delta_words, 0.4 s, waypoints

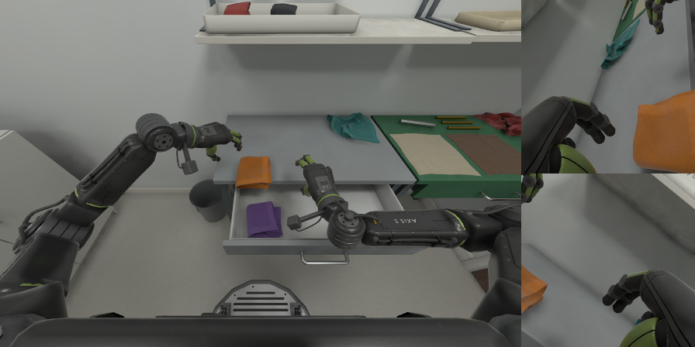R 132 431 349, -10 75 65, -10 -66 74, 71, tips 15 3 124, 24 90 125, 7 90 125, -10 40 66, -22 39 60. L -108 387 415, 11 93 35, -83 28 -48, 58, tips 15 -10 124, 24 -84 125, 7 -84 125, -10 -40 66, -22 -39 59. Base. Head 0 50. Camera 1280, 0 77 64, 100 0 0

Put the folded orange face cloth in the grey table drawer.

R left 26 down 2 away 2 tipaway 1 cw 1 open 1t500499500i500500500m500500500r500500500l500500500 L left 38 near 6 ccw 11 tipright 7 open 5t500502500i500498500m500498500r500500499l501500500 B500500500
